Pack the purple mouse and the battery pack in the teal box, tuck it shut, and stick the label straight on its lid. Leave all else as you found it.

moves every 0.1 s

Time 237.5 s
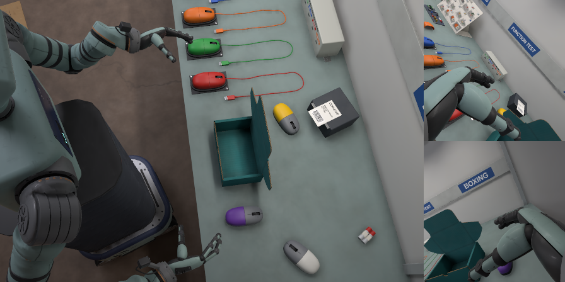C570 R491746277525527593597494476081t513490603i518589604m503590605e385744238 L479717396586518453459469414081t513510603i518411604m503411605e388759414

R499498500 L499499500
L499508501
L499522501
R500499501 L499530501
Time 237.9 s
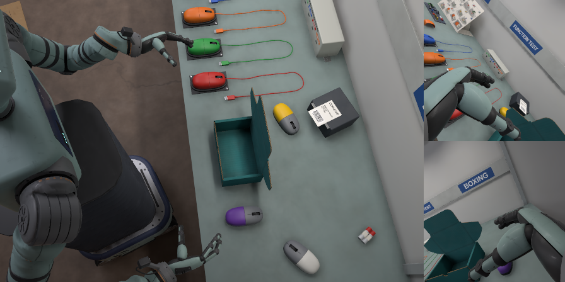C570 R491746277525527593597494476081t513490603i518589604m503590605e385744238 L479724396586518453459470414081t513510603i518411604m503411605e383760415

L499532500e473503503
L499524500
L499510501
hold
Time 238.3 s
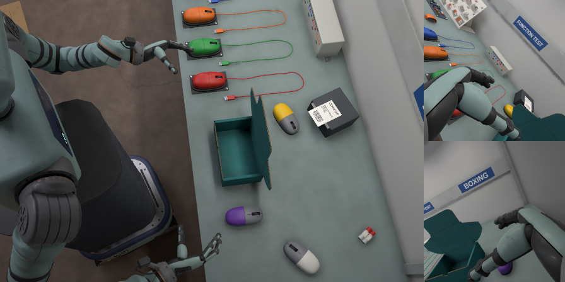C570 R491746277525527593597494476081t513490603i518589604m503590605e385744238 L479732396586518453459470414081t513510603i518411604m503411605e375761415

L500499500
hold
B505498496
B517493486
B530486475
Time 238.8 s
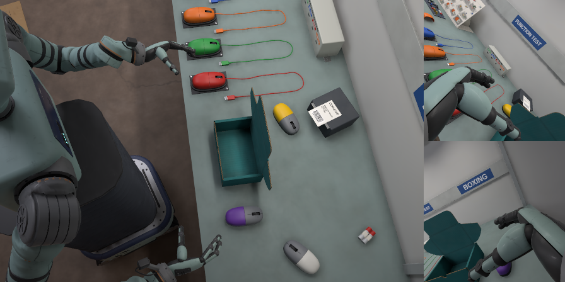C570 R492745275527527593596493474081t513490603i518589604m503590605e387744238 L482731394585517451457470415081t513510603i518411604m503411605e380761416

R507502501 B539482468
B541481466
B535484471
B522490481
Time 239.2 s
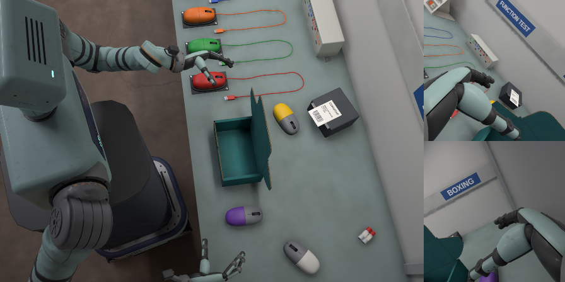C570 R508747266535527590594495465081t513490603i518589604m503590605e396744239 L510733385580519443450469419081t513510603i518411604m503411605e407761416

hold
hold
hold
hold
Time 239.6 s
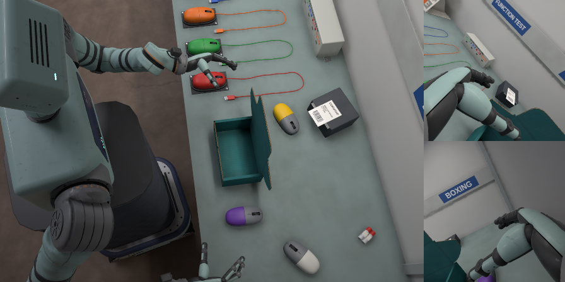C570 R506745265537527589593494464081t513490603i518589604m503590605e396743239 L508731384580518442448470420081t513510603i518411604m503411605e409761416

hold
hold
hold
hold
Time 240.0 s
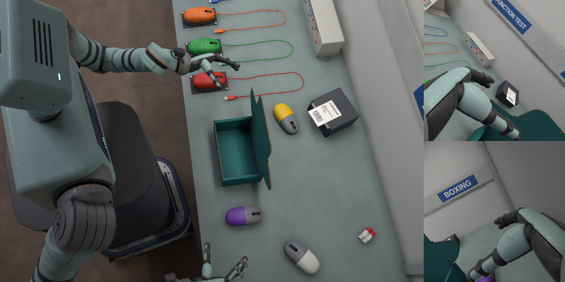C570 R508746264536527589593495464081t513490603i518589604m503590605e397744239 L511732384580518442449469420081t513510603i518411604m503411605e410761416

hold
hold
R500500501e500499497 L500501501
R501507500e499497489 L501507501e500508500
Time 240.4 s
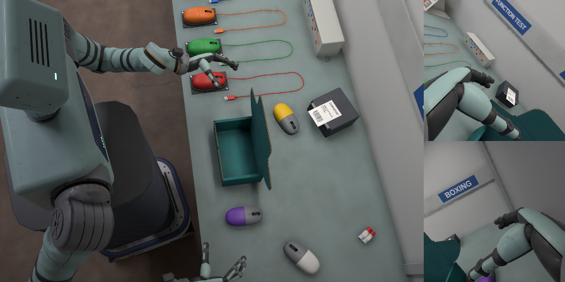C570 R507746265536527589593494464081t513490603i518589604m503590605e397743238 L510732384580518442449470420081t513510603i518411604m503411605e410761416

R501515500e499499484 L501516500e501517500
R500521500e500505487 L500522500e501523499
R500525501e500511494 L500525501e500525499
R500524501e500514498 L500524501500500500500e500524499
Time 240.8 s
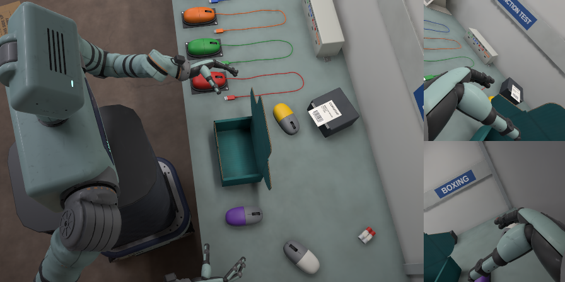C570 R508756264536527589593494464081t513490603i518589604m503590605e397746234 L511742384580518442449469420081t513510603i518411604m503411605e409770416

R499519501e500514500 L500520501e502523499
R499515500e500514500 L499515500e504523499
R499510500e500512499 L498509500e508523500
L499502500
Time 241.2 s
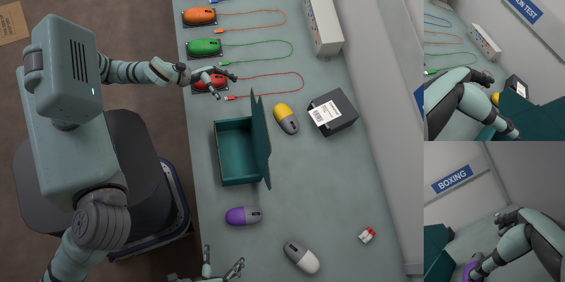C570 R507764265536527589593494464081t513490603i518589604m503590605e397751233 L510750384579519442449469420081t513510603i518411604m503411605e411780416

hold
hold
hold
hold
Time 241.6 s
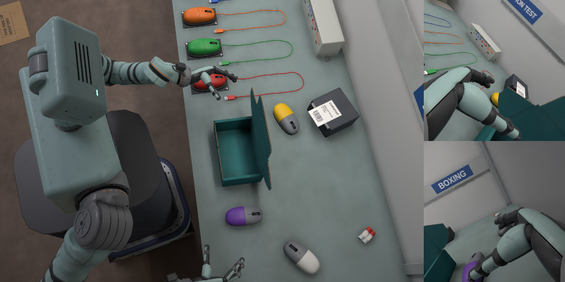C570 R507764265536527589593494464081t513490603i518589604m503590605e397752233 L510750384580518442449469420081t513510603i518411604m503411605e412781416

R502506498494506504500t500503501i500497501m500497500
R508513496489512507500t500509501i500491501m500491500e504480479
R526511500490510505500t500512501i500489501m500488500e521514495
R546507504492508503500t500512500i500488500m500488500e541550516
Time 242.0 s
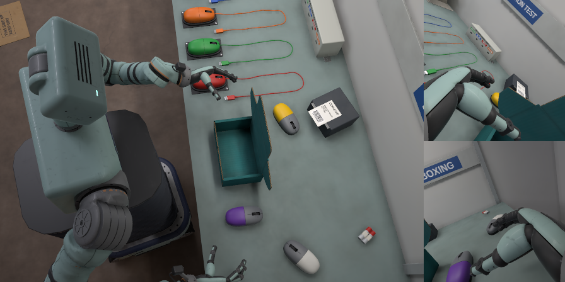C570 R513768264544539581589496454071t513498605i518580606m503582605e401751229 L510750384580518442449469420081t513510603i518411604m503411605e412781416

R559507503493508503500t500511500i500490500m500488500e556559524
R563507504493508504500t500502500i500499500m500499500
R563506506494508504500t501514499i500491499m500494499
R563505506494507503500t500504500i500497500m500496500
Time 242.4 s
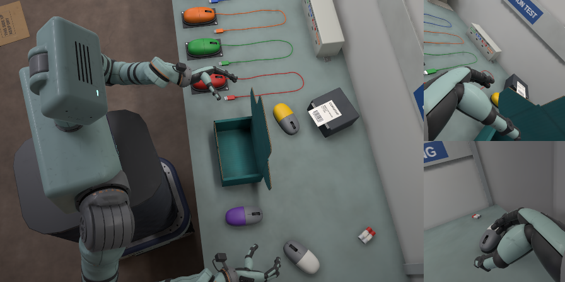C570 R540772265550548572583495445053t513507605i518572606m503573605e428772238 L511750384579519442449469420081t513510603i518411604m503411605e412781416

R562506506493507503500t500503500i500496500m500495500
R562506506493507503500
R563505507494506503500
R563505507494506504500
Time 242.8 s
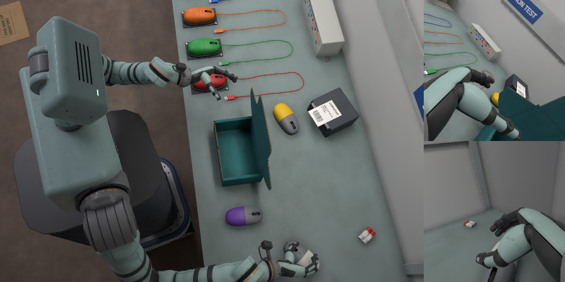C570 R568775267554556563578494438045t513511605i518568606m503568605e457777247 L511750384580519442449469420081t513510603i518411604m503411605e412781416

R562506506494507504500
R562506507494507503500
R562506507493507503500
R561505507494506503500
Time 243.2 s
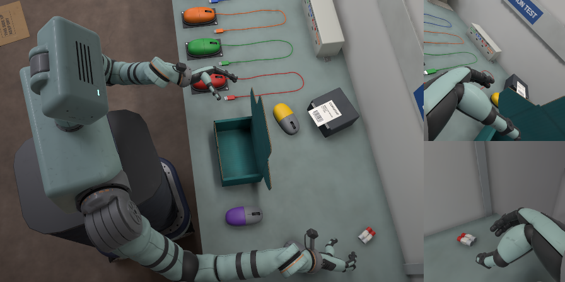C570 R597779269556564552572492432045t513511605i518568606m503568605e483772258 L511750384580519442449469420081t513510603i518411604m503411605e412781416

R540503505496504502500
R514500502
hold
hold
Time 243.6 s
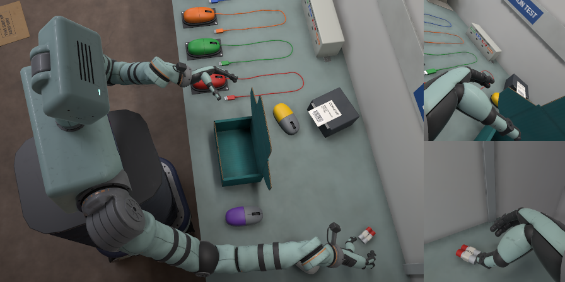C570 R607780270557566548570491429045t513511605i518568606m503568605e492766262 L511750384579519442449469420081t513510603i518411604m503411605e411781415

hold
hold
hold
R499498501
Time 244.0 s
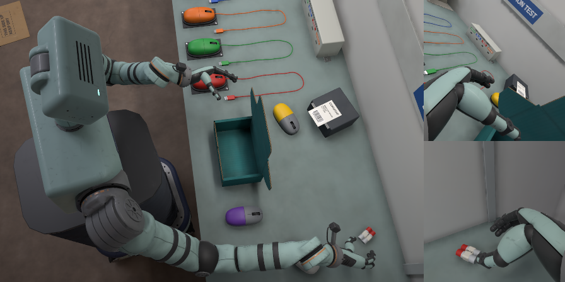C570 R607780270557567548570491429045t513511605i518568606m503568605e493766262 L511750384579519442449469420081t513510603i518411604m503411605e412781416

hold
hold
hold
R507509509
R515520517499501500500
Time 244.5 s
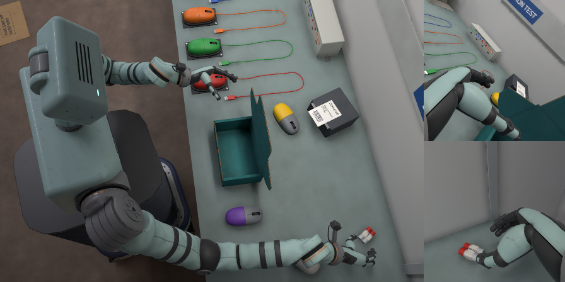C570 R610783273557567548570491429045t513511605i518568606m503568605e494766264 L510750384580519442449469420081t513510603i518411604m503411605e411781416

R516520518
R513515514
R510512511
R508509509
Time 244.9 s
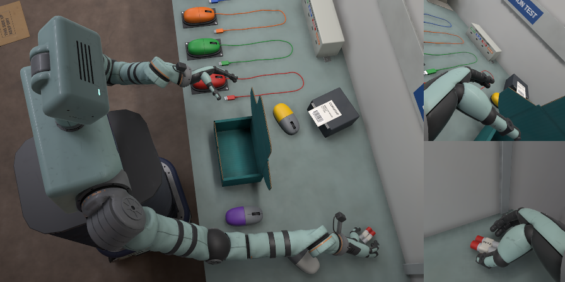C570 R616791279557567547570491429045t513511605i518568606m503568605e500762270 L511750384579519442449469420081t513510603i518411604m503411605e412781415

R504505505
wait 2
R499497500
Rt500502500i500497500m500497500
Rt500504500i500495500m500495500
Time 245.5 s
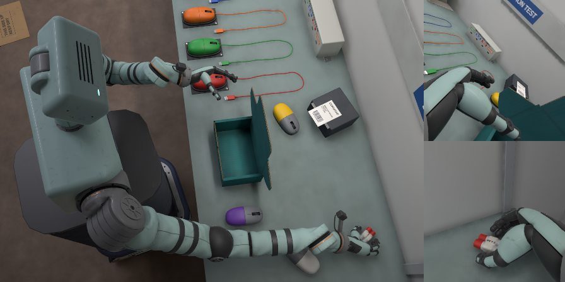C570 R617792280557567547570491429044t513511605i518568606m503568605e501760272 L511750384579519442449469420081t513510603i518411604m503411605e411781416

Ri500495500m500495500
Rt500504500i500494500m500495500
Rt500504500i500494500m500495500
Rt500504500i500494500m500495500
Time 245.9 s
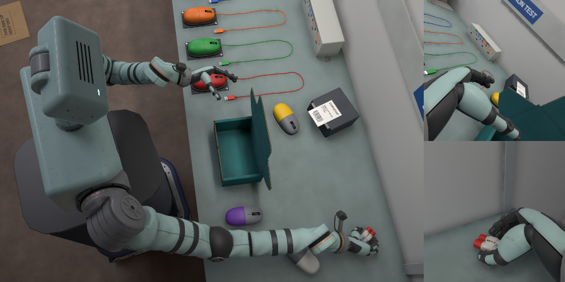C570 R617792279557567547570491429033t513516605i518560606m504561605e501760272 L511750384579519442449469420081t513510603i518411604m503411605e411781416

Rt500505500i500494500m500495500
Rt500505500i500499500m500495500
Rt499500500m500495500
Rt500502500i500497500m500499500
Rt500508498i500493498m500498499
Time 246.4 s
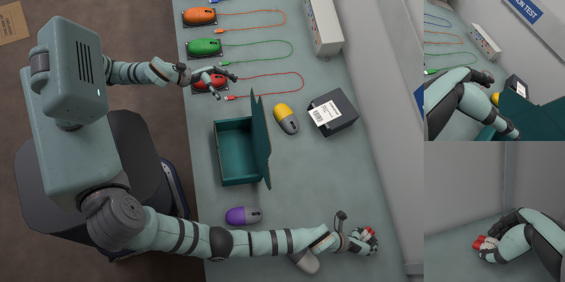C570 R617792279557567547570491429027t513518605i518557606m504556606e501760272 L511750384579519442449469420081t513510603i518411604m503411605e411781416

Rt501515496i500489497m500497498
R498497500t501518495i499488496m500495498
R498488500i499492498m500494498
R498477499i499491497m500493497
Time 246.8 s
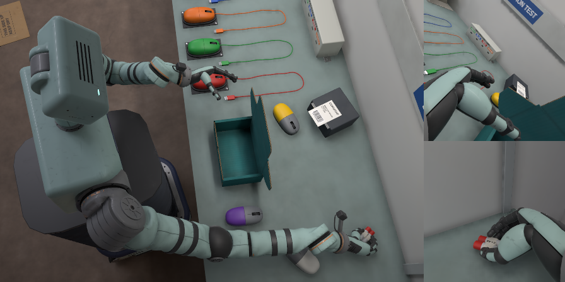C570 R617790279557567547570491429022t513521604i518554605m503557605e501761271 L511750384579519442449469420081t513510603i518411604m503411605e411781416

R498468499
R497461499m501492497
R497454498e504495494
R497453498
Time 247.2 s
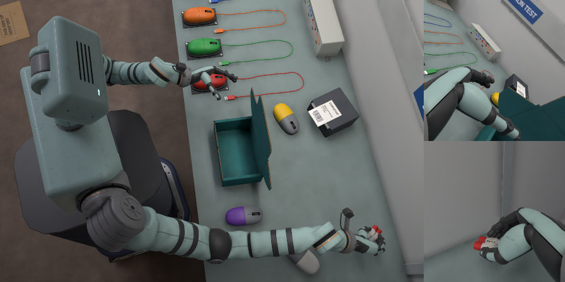C570 R616774279557567547569491429021t513521604i517554605m503557605e501760270 L511750384579519442449469420081t513510603i518411604m503411605e411781416

R497469500
hold
hold
R499498500
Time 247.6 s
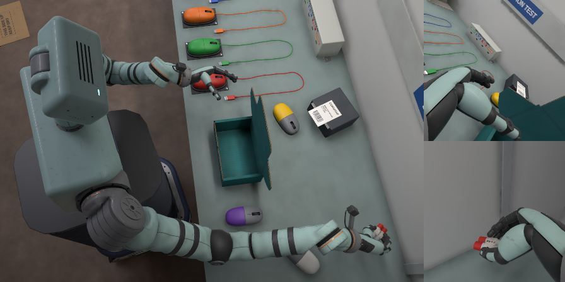C570 R616767279557567547570491429021t513521604i517554605m503557605e502759269 L511750384579519442449469420081t513510603i518411604m503411605e411781416

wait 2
R498497500
hold
R499497500
hold
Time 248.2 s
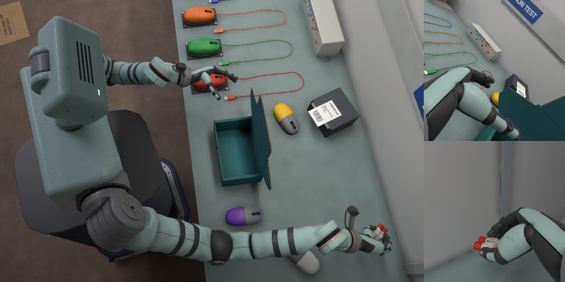C570 R616766278557567547570491429021t513521604i517554605m503557605e502759269 L511750384579519442449469420081t513510603i518411604m503411605e411781415

hold
hold
B498501495
B492506481
R497497500 B484511463
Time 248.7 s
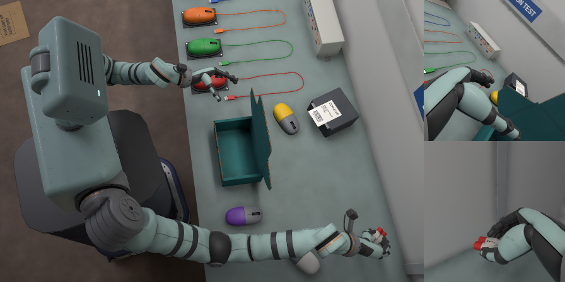C570 R614767274558567546568491427021t513521604i517554605m503557605e499759267 L511750382578519440447469421081t513510603i518411604m503411605e412781416

B478515451
B476517447
B478516450
B484512463
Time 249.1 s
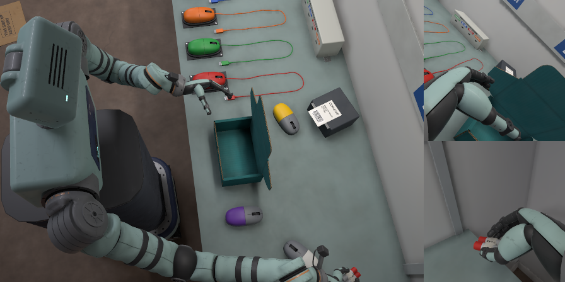C570 R589766247565567536556490418021t513521604i517554605m503557605e477759258 L504749370568518429435470430081t513510603i518411604m503411605e413781418

B493506482
hold
L503500499500500500500
hold
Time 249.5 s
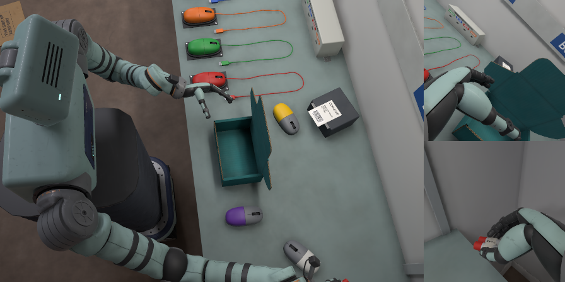C570 R586767243566567534553491416021t513521604i517554605m503557605e473759257 L505750368566519427433469432081t513510603i518411604m503411605e414781419

hold
hold
hold
hold
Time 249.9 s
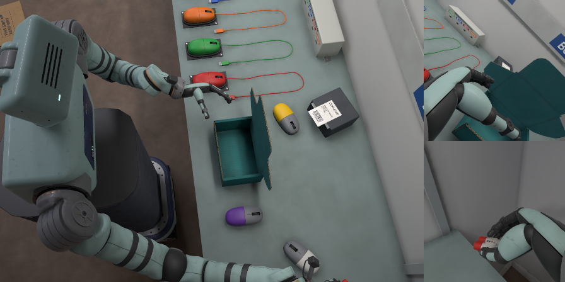C570 R585766243566567534553490416021t513521604i517554605m503557605e472759257 L504750368566518427433470432081t513510603i518411604m503411605e414781419

hold
hold
R478497517498493500500
R457497533496486501500
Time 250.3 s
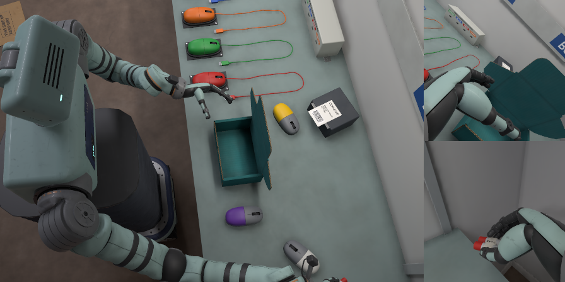C570 R582767245564568536557490418021t513521604i517554605m503557605e469762257 L505750368566518427433469432081t513510603i518411604m503411605e414781419

R449497539496483501500
R449498540496483502500
R450499541496482502500e466518493
R451499541496482502500
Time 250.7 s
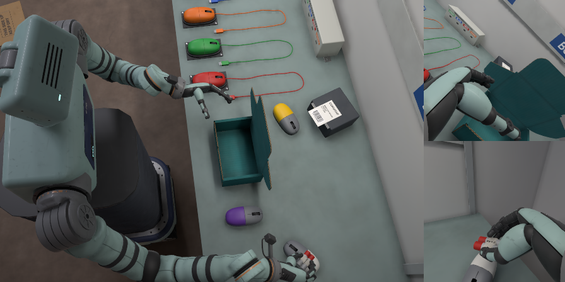C570 R560766263553572546575486435021t513521604i517554605m503557605e453773256 L505750368566518427433470432081t513510603i518411604m503411605e414781419

R452499540496482502500
R452498542496482502500
R454498545496481502500
R456498547495480502500
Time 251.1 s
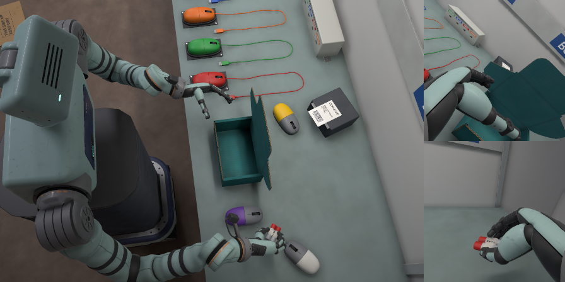C570 R540766281538576552589484458021t513521604i517554605m503557605e441778254 L505750368566518427433470432081t513510603i518411604m503411605e414781419

R460498550495479502500
R464498552495478502500
R468499555495477502500
R472498558495477503500
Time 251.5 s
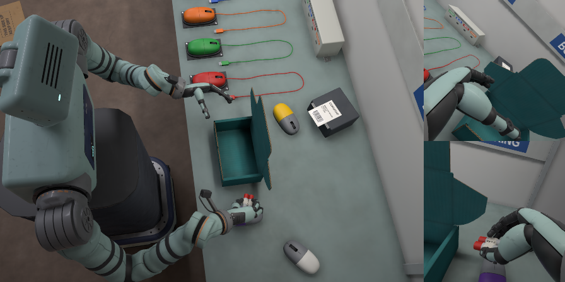C570 R524766304519581555598484489021t513521604i517554605m503557605e439778255 L505750368566518427433470432081t513510603i518411604m503411605e414781419

R479498561495477503500
R484498562494476502500
R489498564494476502500t500515496m500491496
R492498564494476502500e537489531
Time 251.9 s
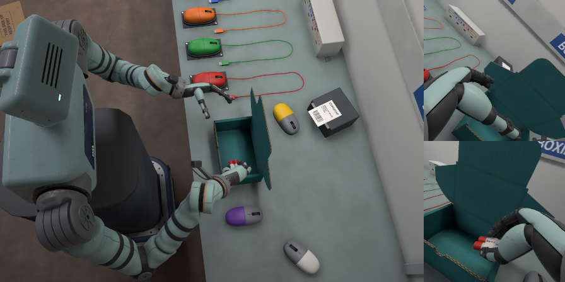C570 R516767331498587550596488524021t513521604i517554605m503557605e452776262 L505750368566518427433470432081t513510603i518411604m503411605e414781419

R493498564495476502500
R493502561495478502500
R495518544496484502500
R497534524498491501500
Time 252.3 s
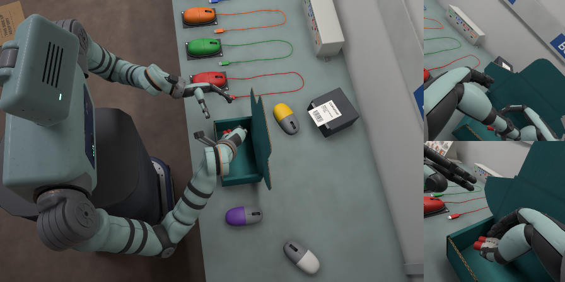C570 R514771355481590540585495553021t513521604i517553605m503556605e463771275 L505750368566518427433469432081t513510603i518411604m503411605e414781419

R498541509
R498540501
R498532500
R499522500
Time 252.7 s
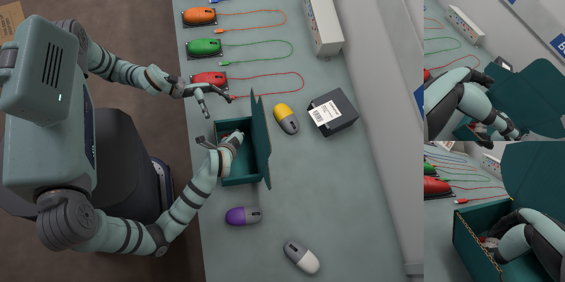C570 R513788357480590539583495555021t513521604i517553605m503556605e457775275 L505750368566518427433470432081t513510603i518411604m503411605e414781419

R500511500e498501496
R499505500
R499502500i500492498m501492497
hold
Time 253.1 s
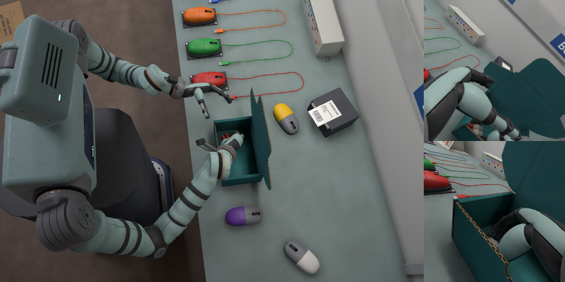C570 R513790357480590540583494555022t512521604i518554605m503556605e457775274 L505750368566518427433470432081t513510603i518411604m503411605e414781419

Rt501512497i500494499m501494498
R499500501t500504499i500498499m500498499
R499499501t500499500i499501500m499500500
Rt500499500i499502500m499501500
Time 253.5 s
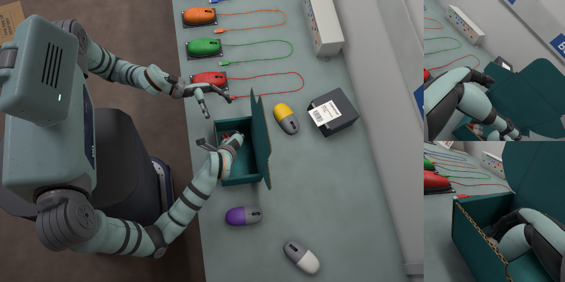C570 R513790357480590539583494555024t512519604i518553604m503557605e457775274 L505750368566518427433469432081t513510603i518411604m503411605e414781419

R499496500t500499500i500503500m500502500
R499486500t500498500i500504501m500502500
R499474500t500495500i500507501m500504500
R499464499t501497500i500506500m500504500
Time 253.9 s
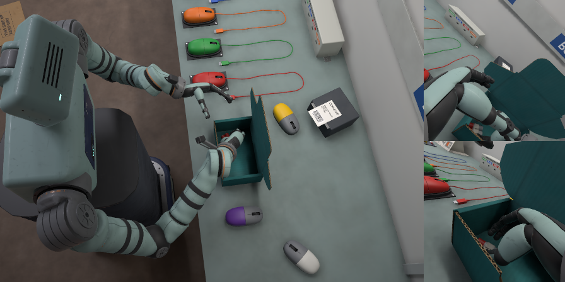C570 R513785357480590539583495555030t512517604i518558605m503560605e459774274 L505750368566518427433469432081t513510603i518411604m503411605e414781419

R499457499i500505500
R499456500
R499459500
R499474500
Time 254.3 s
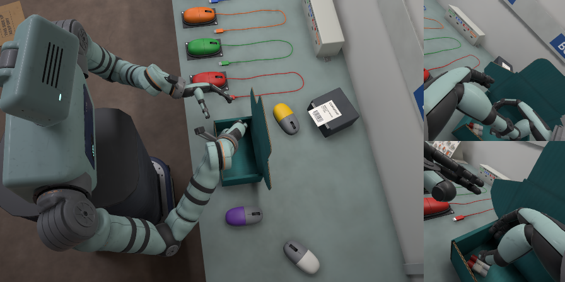C570 R513767357480590539583495555035t513515604i518563605m503563605e467768275 L505750368566518427433469432081t513510603i518411604m503411605e414781419

hold
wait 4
R499499499
hold
hold
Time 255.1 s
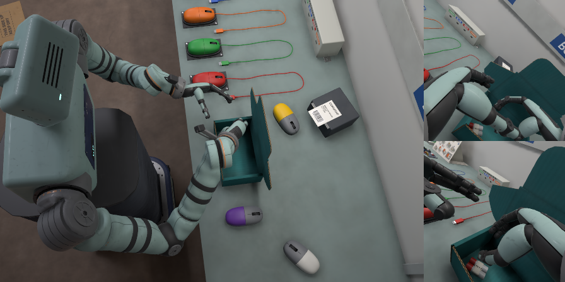C570 R513765357480590539583495555035t513515604i518563605m503563605e468767275 L505750368566518427433469432081t513510603i518411604m503411605e414781419

hold
R498499485503511499500t500495500i500506500m501505500e485511493
R497500470505522499500t500489500i500511500m501511500e472519486
R496500464506526499500t500484500i500516500m500516500e468520485
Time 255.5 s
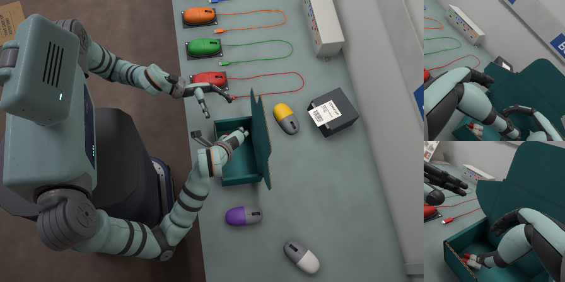C570 R513765349490588547593492536049t513509604i518571605m504570605e462771272 L505750368566518427433469432081t513510603i518411604m503411605e414781419

R497500464506526499500t500482500i500517500m500517500e467518489
R497501465505527499500m500512500
R497501466505527499500
R497501466506526499500
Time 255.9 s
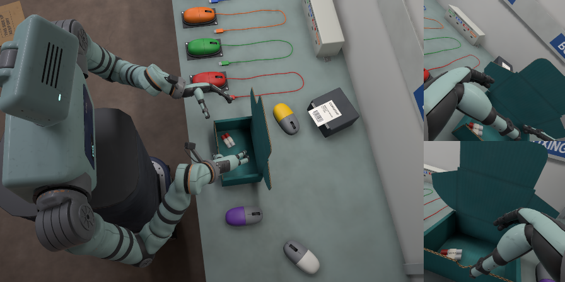C570 R513766334511583554599489496079t513493604i518585605m504585606e447779269 L505750368566518427433469432081t513510603i518411604m503411605e414781419

R497500466506527499500
R497501465505527499500e475507494
R497502466505527499500e479504491
R497503466505527499500e478504496
